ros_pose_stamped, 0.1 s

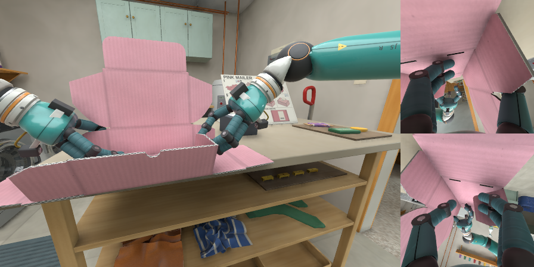R 502 -104 57, 18 71 -68, -96 -3 -29, 40, tips 0 -29 145, 12 28 147, -12 28 146. L 545 103 34, 34 -71 -62, 94 19 30, 47, tips 0 33 145, 12 -31 146, -12 -32 146. Base. Head -13 15. Camera 192 -20 152, 95 -21 -25, -22 -98 0
right_pose: {position: {x: 0.5017, y: -0.1040, z: 0.0569}, orientation: {x: -0.697, y: 0.594, z: 0.178, w: 0.361}}
right_gripper: {position: 0.0399}
right_thumb: {thumb_x: 0.0000, thumb_y: -0.0289, thumb_z: 0.1455}
right_index: {index_x: 0.0115, index_y: 0.0281, index_z: 0.1469}
right_middle: {middle_x: -0.0115, middle_y: 0.0280, middle_z: 0.1463}
left_pose: {position: {x: 0.5447, y: 0.1027, z: 0.0339}, orientation: {x: 0.618, y: 0.653, z: -0.158, w: 0.408}}
left_gripper: {position: 0.0473}
left_thumb: {thumb_x: 0.0000, thumb_y: 0.0331, thumb_z: 0.1453}
left_index: {index_x: 0.0115, index_y: -0.0310, index_z: 0.1464}
left_middle: {middle_x: -0.0115, middle_y: -0.0317, middle_z: 0.1465}
base: {forward: 0.0000, left: 0.0000, turn_left: 0.000}
head: {pan: -0.219, tilt: 0.253}

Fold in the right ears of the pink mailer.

right_pose: {position: {x: 0.4962, y: -0.0885, z: 0.0536}, orientation: {x: -0.695, y: 0.597, z: 0.182, w: 0.356}}
right_gripper: {position: 0.0390}
right_thumb: {thumb_x: 0.0000, thumb_y: -0.0294, thumb_z: 0.1454}
right_index: {index_x: 0.0115, index_y: 0.0277, index_z: 0.1469}
right_middle: {middle_x: -0.0115, middle_y: 0.0266, middle_z: 0.1461}
left_pose: {position: {x: 0.5429, y: 0.1049, z: 0.0154}, orientation: {x: 0.622, y: 0.654, z: -0.150, w: 0.402}}
left_gripper: {position: 0.0584}
left_thumb: {thumb_x: 0.0000, thumb_y: 0.0317, thumb_z: 0.1447}
left_index: {index_x: 0.0115, index_y: -0.0569, index_z: 0.1474}
